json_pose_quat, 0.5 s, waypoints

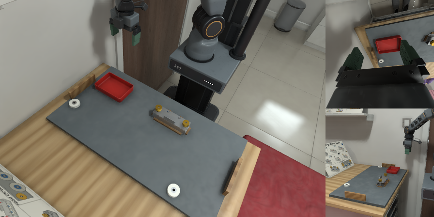R 348 -236 212, 0 0 -100, 0 100 0, 94. Camera 948 244 726, -57 -25 -78, -52 84 12
{"arm": {"position": [0.348, -0.236, 0.212], "rotation": [0.000, 0.000, -1.000, 0.000], "gripper": 0.094}}

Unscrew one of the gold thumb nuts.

{"arm": {"position": [0.375, -0.184, 0.212], "gripper": 0.054}}
